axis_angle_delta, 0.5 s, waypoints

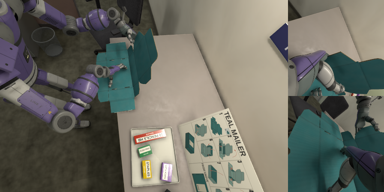R 457 -30 0, 29 -17 -94, 59 81 4, 96, tips 19 -35 106, 19 132 105, 3 131 107, -13 131 104. L 595 113 154, 17 -98 -5, -68 -16 71, 68, tips 15 -5 125, 20 -88 125, 4 -88 125, -13 -91 122. Base. Camera 480 -537 810, 15 40 -91, 98 -16 9

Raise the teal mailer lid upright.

right position: -0.2 -0.3 -0.8; rotation: -0.66 0.69 -0.28 1.9; thumb: 0.0 -0.1 -0.1; index: 0.4 -0.8 0.6; middle: 0.2 -0.1 0.2
left position: -6.9 0.4 1.0; rotation: 0.07 -0.89 -0.44 22.3; gripper: 6.8; thumb: 0.0 -0.1 0.0; index: 0.1 0.1 0.0; middle: 0.0 0.0 0.0; ring: 0.0 0.6 0.0
base: 0.0 0.0 0.0
